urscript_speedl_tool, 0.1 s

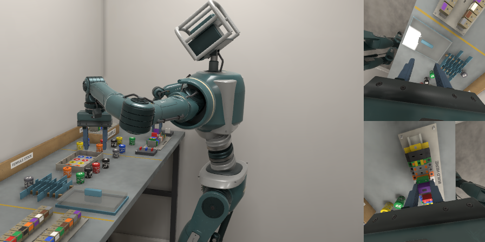R -116 503 1916, -1 100 -1, 98 1 -20, 28. L -280 378 1190, 1 100 -1, -100 1 -8, 50. Base. Camera 1457, 1 23 97, 100 -4 0

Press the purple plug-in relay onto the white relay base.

speedl(in_tool([0.009, 0.001, 0.058, 0.00, 0.00, 0.00]), a=5) # right
rq_move(221) # right
speedl(in_tool([0.000, 0.000, 0.000, 0.00, 0.00, 0.00]), a=5) # left
rq_move(140) # left
set_base([0.000, 0.000, 0.00])
